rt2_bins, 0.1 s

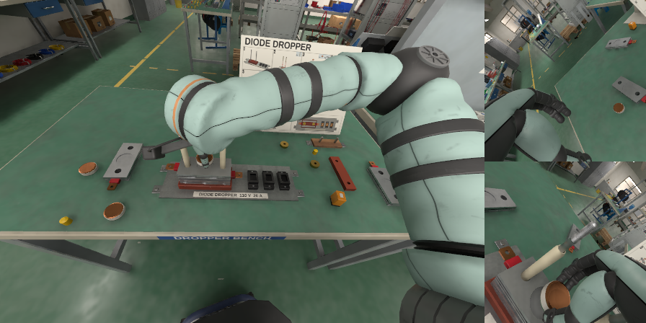R 502 -40 104, 0 -2 -100, 100 -6 0, 33, tips 12 14 104, 20 60 105, 5 60 105. L 469 373 321, 0 -1 -100, -98 21 0, 53, tips 13 -7 104, 20 -72 105, 6 -72 105. Base. Camera 236 -26 395, 60 -26 -76, -29 -95 9

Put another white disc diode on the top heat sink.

0 129 128 123 128 128 128 197 128 128 128 128 128 128 128 128 128 128 128 128 128 128 128 86 128 128 128 128 128 128 128 128 128 128 128 128
